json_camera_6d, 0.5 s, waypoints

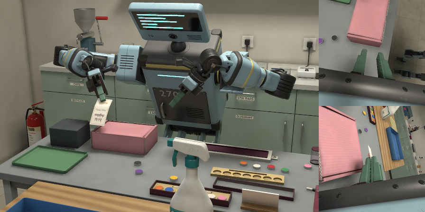R -216 -24 1584, 30 69 -66, -16 -65 -74, 0. L 55 -11 1533, -61 72 34, 29 -20 94, 24. Base. Camera 1514, -1 -95 -31
{"right": {"position": [-0.216, -0.024, 1.584], "rotation": [0.941, -0.329, 0.080, -0.163, -0.649, -0.743], "gripper": 0.000}, "left": {"position": [0.055, -0.011, 1.533], "rotation": [-0.739, -0.667, 0.091, 0.294, -0.197, 0.935], "gripper": 0.024}, "base": [0.000, 0.000, 0.000]}

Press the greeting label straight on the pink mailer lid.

{"right": {"position": [-0.141, -0.014, 1.547], "rotation": [0.932, -0.361, 0.035, -0.191, -0.569, -0.800], "gripper": 0.000}, "left": {"position": [-0.022, 0.022, 1.507], "rotation": [-0.703, -0.711, -0.012, 0.293, -0.305, 0.906], "gripper": 0.000}, "base": [0.000, 0.000, 0.000]}
